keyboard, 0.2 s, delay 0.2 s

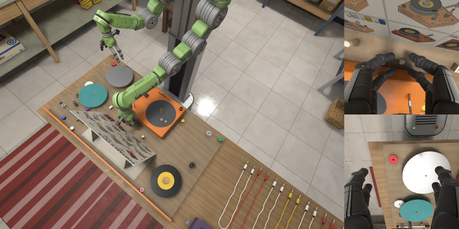R -305 958 882, 0 100 0, 79 0 -61, 126, tips 18 -74 147, 18 74 147, -18 74 147, -18 -74 147. L -161 1037 439, 0 100 0, -88 0 47, 26, tips 18 21 147, 18 -21 147, -18 -21 147, -18 21 147. Base. Camera 1114, 9 90 43, 100 -10 0

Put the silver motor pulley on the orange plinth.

L> a1 f18 w1
